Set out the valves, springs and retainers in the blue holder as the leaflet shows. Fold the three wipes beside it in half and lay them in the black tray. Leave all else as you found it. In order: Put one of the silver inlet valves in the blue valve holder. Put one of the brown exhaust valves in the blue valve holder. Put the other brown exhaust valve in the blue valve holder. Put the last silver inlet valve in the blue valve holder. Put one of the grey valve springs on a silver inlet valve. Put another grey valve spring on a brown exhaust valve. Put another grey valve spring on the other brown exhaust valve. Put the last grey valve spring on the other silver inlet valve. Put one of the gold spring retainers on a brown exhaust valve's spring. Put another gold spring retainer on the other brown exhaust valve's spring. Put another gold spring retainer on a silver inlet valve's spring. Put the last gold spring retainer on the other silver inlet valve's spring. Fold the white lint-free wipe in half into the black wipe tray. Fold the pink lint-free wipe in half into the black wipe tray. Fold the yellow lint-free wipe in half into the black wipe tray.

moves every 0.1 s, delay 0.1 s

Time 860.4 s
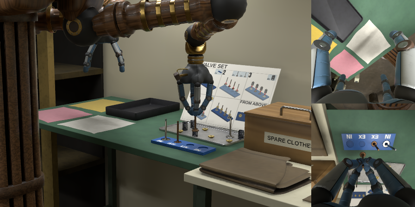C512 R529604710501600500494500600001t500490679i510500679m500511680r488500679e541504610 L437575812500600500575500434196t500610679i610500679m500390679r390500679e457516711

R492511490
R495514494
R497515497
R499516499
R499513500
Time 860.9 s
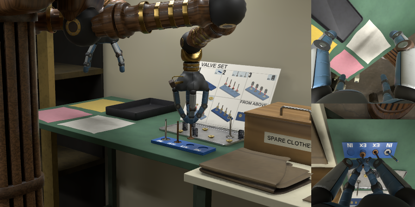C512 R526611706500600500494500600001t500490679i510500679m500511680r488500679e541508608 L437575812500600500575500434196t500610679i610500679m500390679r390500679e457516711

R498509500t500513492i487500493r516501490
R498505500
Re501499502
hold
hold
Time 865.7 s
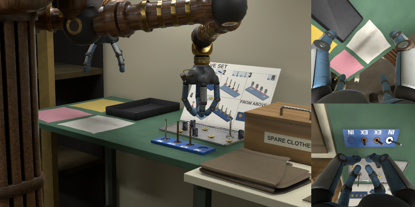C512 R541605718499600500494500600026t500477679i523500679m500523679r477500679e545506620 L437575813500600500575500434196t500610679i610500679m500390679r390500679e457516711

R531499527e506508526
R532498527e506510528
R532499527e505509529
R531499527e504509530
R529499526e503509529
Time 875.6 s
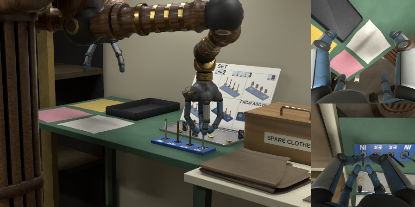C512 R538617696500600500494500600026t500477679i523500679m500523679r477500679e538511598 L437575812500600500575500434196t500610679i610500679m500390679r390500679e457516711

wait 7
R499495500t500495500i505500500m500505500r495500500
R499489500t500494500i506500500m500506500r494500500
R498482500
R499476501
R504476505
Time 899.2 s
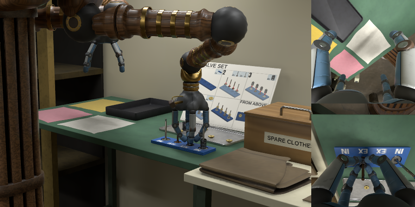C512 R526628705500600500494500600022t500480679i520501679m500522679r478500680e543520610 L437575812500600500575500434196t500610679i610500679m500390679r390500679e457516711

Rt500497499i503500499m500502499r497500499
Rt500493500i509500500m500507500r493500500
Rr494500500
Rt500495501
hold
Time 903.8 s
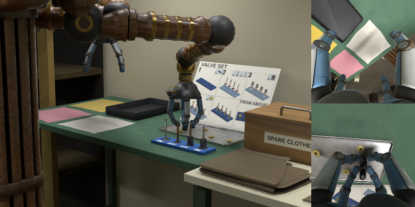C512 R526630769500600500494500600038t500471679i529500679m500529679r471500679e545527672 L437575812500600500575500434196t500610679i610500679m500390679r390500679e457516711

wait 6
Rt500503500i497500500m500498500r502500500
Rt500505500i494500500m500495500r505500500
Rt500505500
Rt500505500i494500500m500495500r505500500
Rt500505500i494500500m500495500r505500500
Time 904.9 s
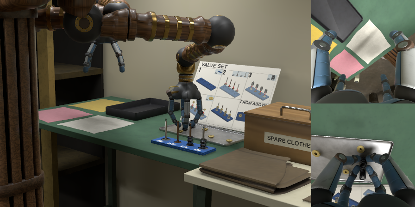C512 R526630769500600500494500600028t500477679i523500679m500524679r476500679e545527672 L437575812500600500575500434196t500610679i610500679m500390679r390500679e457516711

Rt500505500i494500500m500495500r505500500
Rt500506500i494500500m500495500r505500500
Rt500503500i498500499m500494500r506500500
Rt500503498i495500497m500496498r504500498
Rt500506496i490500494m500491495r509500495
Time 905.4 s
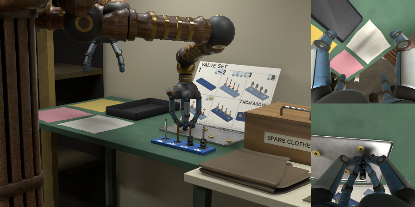C512 R526629769500600500494500600020t500481680i520500680m500520680r480500680e545527672 L437575812500600500575500434196t500610679i610500679m500390679r390500679e457516711

Rm500491494r509500494
hold
hold
R498494499r508501496
R498489499
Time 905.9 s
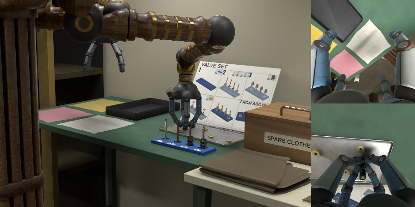C512 R526629769500600500494500600019t500482679i519501679m500520679r480500679e545527672 L437575812500600500575500434196t500610679i610500679m500390679r390500679e457516711

R499483500e500491501
R499478500e501486499
R498476497
R496477491
R496476482t500507496i489499495m501490495r510500495
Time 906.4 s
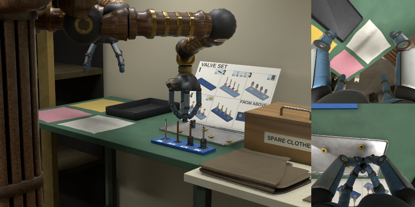C512 R525618768500600500494500600019t500482679i519501679m500520679r480500679e546520669 L437575813500600500575500434196t500610679i610500679m500390679r390500679e457516711

R494480473i488499494
R493480468t500508496m501489494r511500494e505486473
R492479466m500488494e504484470
R492480464e503487468
R491483463e501488469
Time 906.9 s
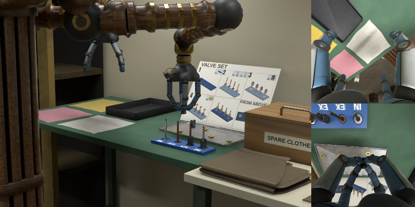C512 R522608752500600500494500600018t500482679i518500679m500520679r481500679e548512656 L437575812500600500575500434196t500610679i610500679m500390679r390500679e457515711

R492484464
R492489464
R493494464
R492498463e498497468
R492499464e497496468
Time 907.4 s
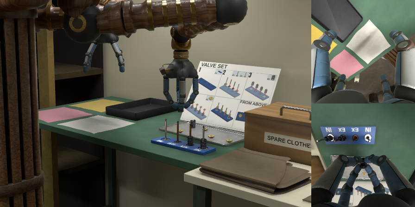C512 R518602729500600500494500600018t500482679i518500679m500520679r481500679e547506633 L437575812500600500575500434196t500610679i610500679m500390679r390500679e457515711

R492500466e496497470
R493502472e496499476
R495503480
R497506489
R498508496
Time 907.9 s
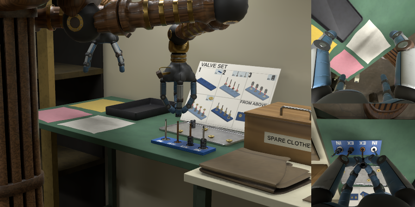C512 R515604716500600500494500600018t500482679i518500679m500520679r481500679e545506620 L437575812500600500575500434196t500610679i610500679m500390679r390500679e457515711

R498505499
hold
hold
hold
hold
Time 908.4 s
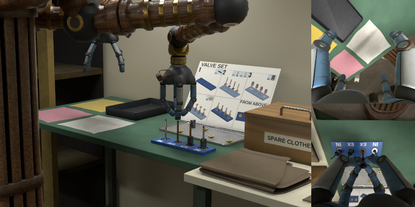C512 R515605716500600500494500600018t500482679i518500679m500520679r481500679e545507620 L437575812500600500575500434196t500610679i610500679m500390679r390500679e457515711

hold
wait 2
R499503500
R499508500
R499513500
R498517499
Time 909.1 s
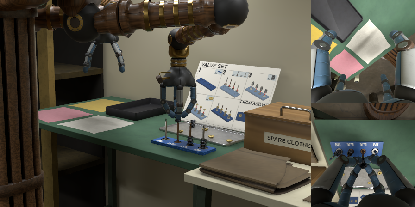C512 R515609716500600500494500600018t500482679i518500679m500520679r481500679e545509621 L437575812500600500575500434196t500610679i610500679m500390679r390500679e457515711

R498518499
R499517500e501511504
R498517499e501509504
R498517499
R499516500
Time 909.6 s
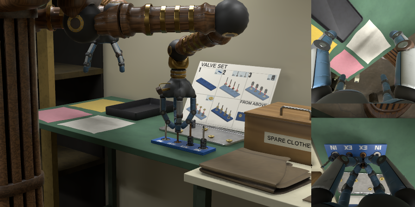C512 R515618715500600499494501600018t500482679i518500679m500520679r481500679e546514622 L437575812500600500575500434196t500610679i610500679m500390679r390500679e457516711

R499515500
R499510500
R498506500
R498505500
R498505500
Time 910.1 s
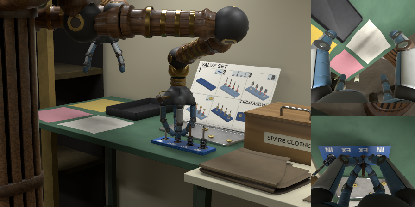C512 R515625715500600500494500600018t500482679i518500679m500520679r481500679e546519623 L437575812500600500575500434196t500610679i610500679m500390679r390500679e457515711

R499505500
R499504500
hold
Rt500508495m501489494r511501494
hold
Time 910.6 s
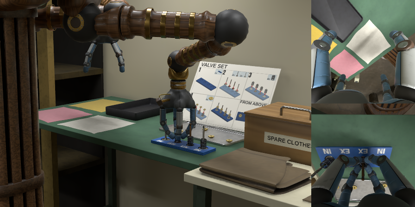C512 R515628715500600500494500600018t500482679i518500679m500520679r481500679e546522623 L437575812500600500575500434196t500610679i610500679m500390679r390500679e457515711

R499499499
hold
hold
Rt500504498i494500497m500494497r505500497
Rt500500501i499500500m500499500r501500500
Rt500499500i501500500m500501500r499500500
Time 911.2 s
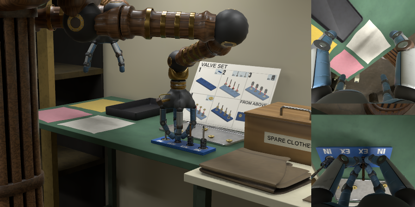C512 R515628715500600500494500600019t500481679i519500679m500520679r480500679e546521623 L437575812500600500575500434196t500610679i610500679m500390679r390500679e457515711

Rt500499500i502500500m500502500r499500500
Rt500498499i502500499m500502499r498500499
Rt500497499i503500499m500503499r497500499
Rt500492500i508500500m500507500r492500500
Rr494500500
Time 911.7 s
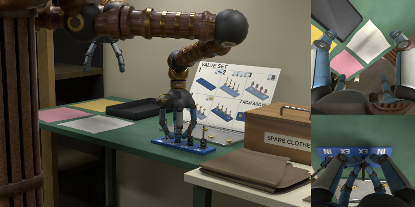C512 R515628715500600500494500600028t500477678i523500679m500525678r476500678e546521623 L437575812500600500575500434196t500610679i610500679m500390679r390500679e457515711

Rm500504501r495500501
Rt500498500
hold
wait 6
R498495500
R498489500
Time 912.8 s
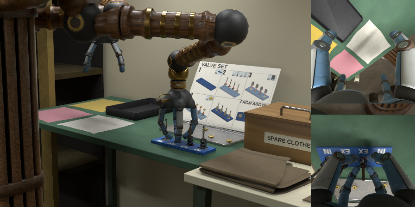C512 R515627715500600500494500600038t500471679i529500679m500529679r471500679e546521623 L437575812500600500575500434196t500610679i610500679m500390679r390500679e457515711

R499481500e500487499 Le500500501
R499475500e500483498 Le500500500
R498473500e499484498
R499472500e499482496
R499472500
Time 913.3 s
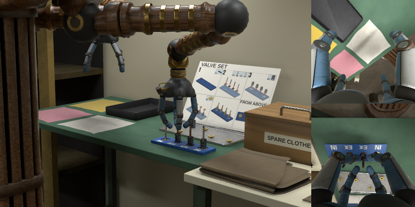C512 R515614715500600500494500600038t500471679i529500679m500529679r471500679e546512621 L437575812500600500575500434196t500610679i610500679m500390679r390500679e457516711

R499473502
R501479511
R505485522
R508493532e505500529
R510498538e505503535
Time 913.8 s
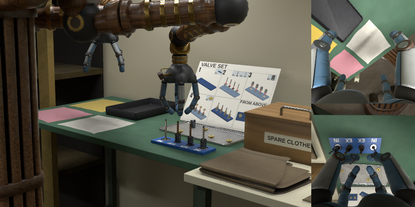C512 R518604724500600500494500600038t500471679i529500679m500529679r471500679e547507628 L437575812500600500575500434196t500610679i610500679m500390679r390500679e457516711

R511500541e504505538
R510499541
R510499540
R510500539
R510502537e499507533
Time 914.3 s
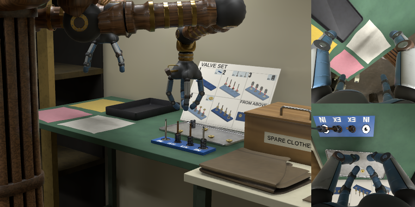C512 R525605747499600499494501600038t500471679i529500679m500529679r471500679e548510649 L437575812500600500575500434196t500610679i610500679m500390679r390500679e457516711

R509505534e498507531
R508508530e497509529
R507511528e497513526
R507512527e496512526
R507513527
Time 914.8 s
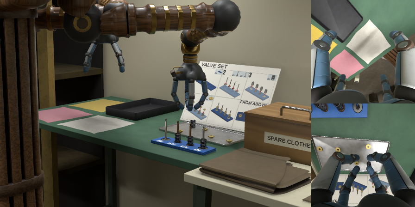C512 R530609763499600499494501600038t500471679i529500679m500529679r471500679e547514662 L437575812500600500575500434196t500610679i610500679m500390679r390500679e457516711

R506514527
R506513526
R505514522
R504514517
R502515510e496510511
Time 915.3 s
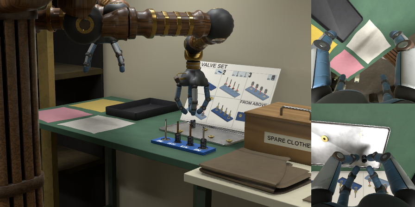C512 R534618778499600499494501600038t500471679i529500679m500529679r471500679e543522677 L437575812500600500575500434196t500610679i610500679m500390679r390500679e457516711

R500517504e497509507
R499518501
R498518500
R498514499
R499509499
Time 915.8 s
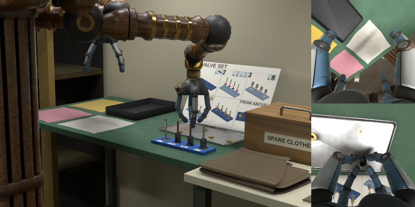C512 R535628779500600499494501600038t500471679i529500679m500529679r471500679e542528679 L437575812500600500575500434196t500610679i610500679m500390679r390500679e457516711

R499504500
hold
hold
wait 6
R499499500t500505500i494500499m500494500r505500500
R500499500
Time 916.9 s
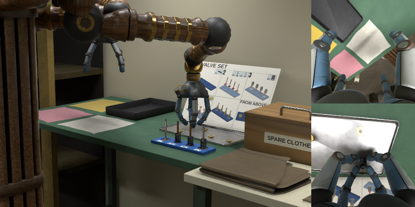C512 R535630779500600500494500600038t500471679i529500679m500529679r471500679e542529679 L437575812500600500575500434196t500610679i610500679m500390679r390500679e457516711

Rt500505500i494500500m500494500r505500500
Rt500505500i495500500m500494499r505500500
Rt500505500i495500500m500494500r505500500
Rt500505500i494500500m500494500r506500500
Rt500500499i494500500m500500499r506500500
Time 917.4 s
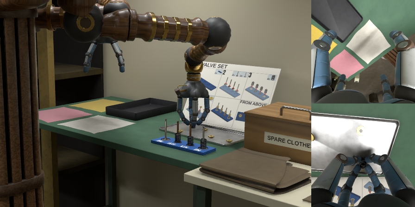C512 R535630779500600500494500600021t500479679i521500679m500520680r479500679e542529679 L437575812500600500575500434196t500610679i610500679m500390679r390500679e457516711

R498495500t500503498i496500498m500495497r504500498
R498490500t500506497i492500495m500491495r508500495
R499483500t500509496i488500492m500487493r512500492e500492502
R499477499r513500493e501487499
R497475497r512500493e501487498
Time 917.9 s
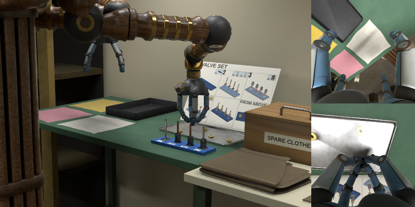C512 R535626779500600500494500600019t500480679i519500679m500519679r480500679e543526679 L437575812500600500575500434196t500610679i610500679m500390679r390500679e457515711

R494477493m500488494e502489495
R491480485e504489488
R486482477i489499494e506491481
R483480472e506487478 Le500502503
R481481469e505487477
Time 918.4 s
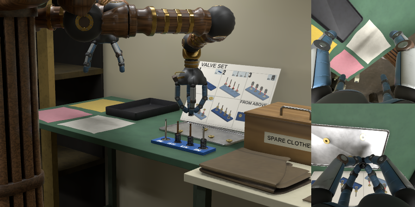C512 R530613771500600500494500600019t500480679i519500679m500519678r480500679e546516669 L437575812500600500575500434196t500610679i610500679m500390679r390500679e457516711

R481480468e505489474
R481481468e504488474
R480484468e503488475
R480488468e502492477
R480491468e502493476
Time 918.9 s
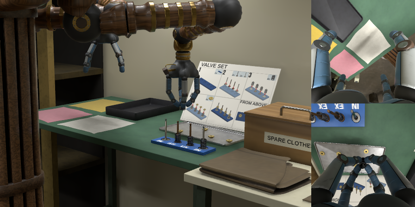C512 R520603753501600501494499600019t500480679i519500679m500519678r480500679e548509654 L437575812500600500575500434196t500610679i610500679m500390679r390500679e457516711

R480495468e501496479
R481497468e501497477
R481499468m499489495e500498479
R481500469
R482500471
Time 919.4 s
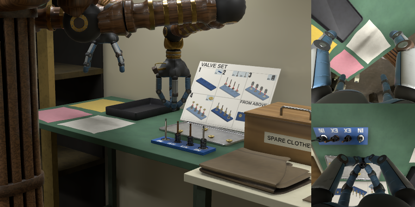C512 R511602737500600500494500600019t500480679i519500679m500519678r480500679e548506643 L437575812500600500575500434196t500610679i610500679m500390679r390500679e457516711

R485502476
R488504483
R493507491
R497508496
R498504499
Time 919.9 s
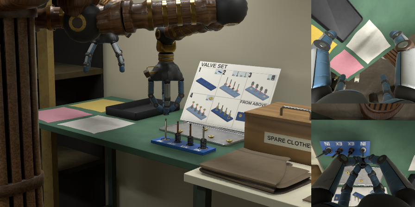C512 R504604725500600500494500600019t500480679i519500679m500519679r480500679e547508635 L437575812500600500575500434196t500610679i610500679m500390679r390500679e457516711

Re500498502
hold
hold
hold
hold
